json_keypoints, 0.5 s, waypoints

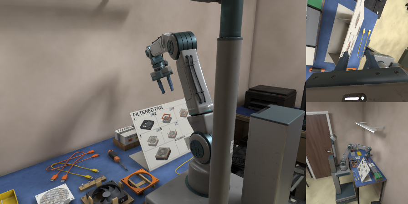R 477 -207 346, -33 -14 -93, -85 -39 36, 44. Base. Camera -327 590 612, 73 -62 -28, -66 -75 -3
{"arm": {"points": [516.4, -189.4, 457.7, 504.2, -194.3, 334.1, 449.7, -219.1, 357.2]}, "base": [0.0, 0.0, 0.000]}

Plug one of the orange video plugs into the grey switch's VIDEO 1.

{"arm": {"points": [575.2, -186.2, 406.1, 544.0, -183.9, 285.9, 488.3, -181.3, 317.5]}}
